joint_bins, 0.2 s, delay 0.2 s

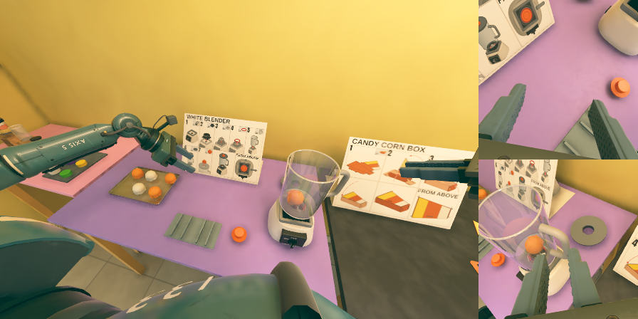R joints 27 89 -15 124 -69 49 -19, 436 -261 378, 53 61 -59, 76 -65 1, 21. L joints 54 77 -56 107 -75 58 -37, 471 295 242, 33 -54 -77, -85 -53 1, 66. Torso joints 469. Base. Head 15 40. Camera 111 22 607, 74 20 -64, 26 -97 0

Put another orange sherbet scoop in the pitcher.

128 128 128 128 128 128 128 48 108 143 119 113 170 100 87 152 128 128 128 128 128 128
